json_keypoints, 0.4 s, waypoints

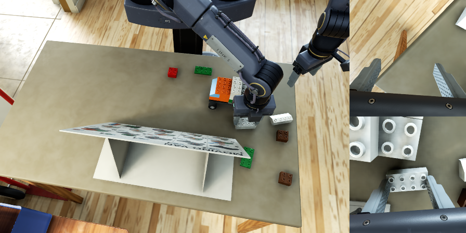R 526 171 32, 0 0 -100, -2 100 0, 57. L 393 362 72, 0 0 -100, 47 -88 1, 82. Base. Camera 895 -20 773, -47 -5 -88, 0 100 -5
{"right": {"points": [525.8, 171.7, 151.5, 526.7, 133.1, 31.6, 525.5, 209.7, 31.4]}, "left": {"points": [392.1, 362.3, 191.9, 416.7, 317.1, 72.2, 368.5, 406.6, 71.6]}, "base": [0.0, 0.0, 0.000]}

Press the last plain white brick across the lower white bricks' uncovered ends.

{"right": {"points": [523.6, 172.5, 204.3, 528.9, 139.7, 84.4, 518.8, 204.3, 84.1]}, "left": {"points": [392.0, 362.3, 192.0, 416.7, 317.1, 72.3, 368.5, 406.6, 71.7]}, "base": [0.1, 0.1, 0.000]}
